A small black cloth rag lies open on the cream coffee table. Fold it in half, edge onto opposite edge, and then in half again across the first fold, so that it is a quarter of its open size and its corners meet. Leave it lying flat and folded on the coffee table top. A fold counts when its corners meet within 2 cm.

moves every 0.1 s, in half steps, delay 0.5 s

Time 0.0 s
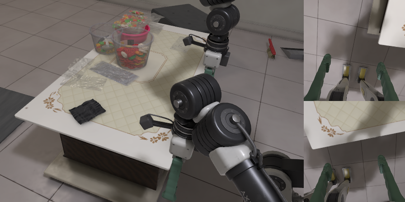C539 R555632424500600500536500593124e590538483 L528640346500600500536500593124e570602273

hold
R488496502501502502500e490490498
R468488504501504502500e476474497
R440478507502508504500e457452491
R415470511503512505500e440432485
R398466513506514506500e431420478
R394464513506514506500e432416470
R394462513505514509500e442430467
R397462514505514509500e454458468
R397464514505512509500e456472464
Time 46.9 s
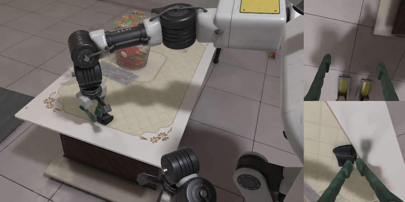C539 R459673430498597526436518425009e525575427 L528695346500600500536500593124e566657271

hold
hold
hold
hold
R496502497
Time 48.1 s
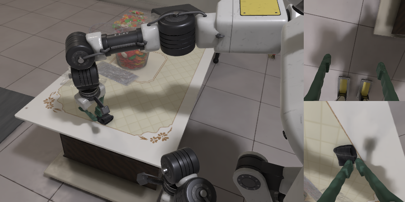C539 R459673430501596529436523427007e524577421 L528695346500600500536500593124e566657271

R478454527464496505540e523460551
R478462527468496504540e513472529
R481470524474496502530e508486511
R484478517480496501500e502494499
R491488509488498502500e498498501
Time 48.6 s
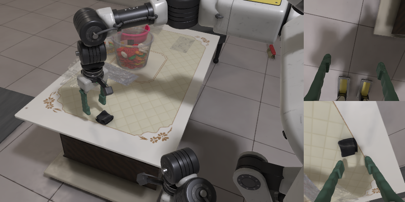C539 R458660432492599512436504423065e529564444 L528695346500600500536500593124e566657271

R496496505
hold
hold
hold
hold
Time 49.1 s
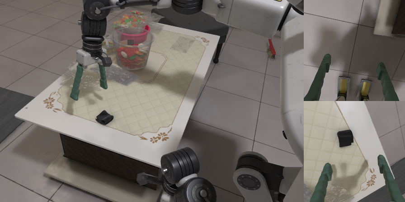C539 R452650439489598484439481423124e532558451 L528695346500600500536500593124e566657271

hold
hold
hold
hold
hold
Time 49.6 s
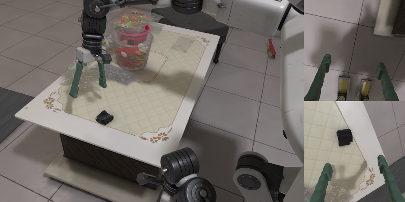C539 R452650439489598483439480423124e532558451 L528695346500600500536500593124e566657271

hold
hold
hold
hold
hold
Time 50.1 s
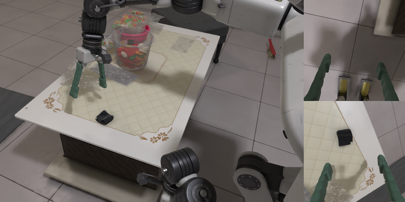C539 R452650439489598483439480423124e532558451 L528695346500600500536500593124e566657271

hold
hold
hold
hold
hold
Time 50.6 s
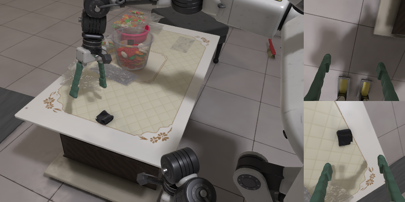C539 R452650439489598483439480423124e532558451 L528695346500600500536500593124e566657271

done
